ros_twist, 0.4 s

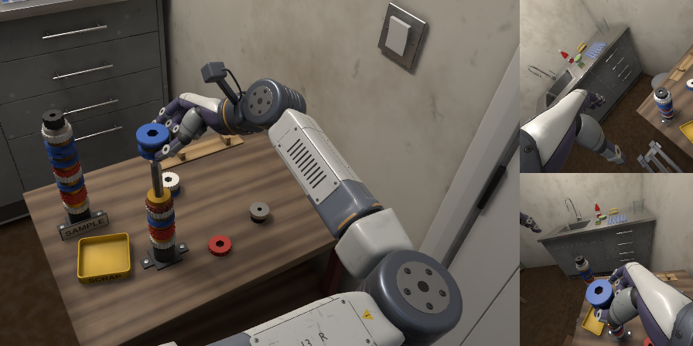R 554 -326 308, -6 75 -66, 100 8 0, 29, tips 14 16 124, 16 76 126, 6 45 63, -10 42 56, -22 42 50. L 625 -8 417, 0 0 -100, -100 0 0, 96, tips 15 12 123, 21 -106 124, 4 -106 125, -13 -107 122, -28 -104 102. Base. Camera -76 -297 828, 69 -23 -68, -25 -97 7

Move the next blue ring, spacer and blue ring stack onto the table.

right_twist: {linear: {x: 0.058, y: -0.038, z: 0.004}, angular: {x: 0.00, y: 0.00, z: 0.00}}
right_gripper: {position: 0.014}
right_thumb: {thumb_x: 0.000, thumb_y: 0.000, thumb_z: 0.000}
right_index: {index_x: 0.000, index_y: 0.000, index_z: 0.000}
right_middle: {middle_x: 0.000, middle_y: 0.000, middle_z: 0.000}
right_ring: {ring_x: 0.000, ring_y: 0.000, ring_z: 0.000}
right_little: {little_x: 0.000, little_y: 0.000, little_z: 0.000}
left_twist: {linear: {x: 0.000, y: 0.000, z: 0.000}, angular: {x: 0.00, y: 0.00, z: 0.00}}
left_gripper: {position: 0.096}
left_thumb: {thumb_x: 0.000, thumb_y: 0.000, thumb_z: 0.000}
left_index: {index_x: 0.000, index_y: 0.000, index_z: 0.000}
left_middle: {middle_x: 0.000, middle_y: 0.000, middle_z: 0.000}
left_ring: {ring_x: 0.000, ring_y: 0.000, ring_z: 0.000}
left_little: {little_x: 0.000, little_y: 0.000, little_z: 0.000}
cmd_vel: {linear: {x: 0.000, y: 0.000}, angular: {z: 0.000}}
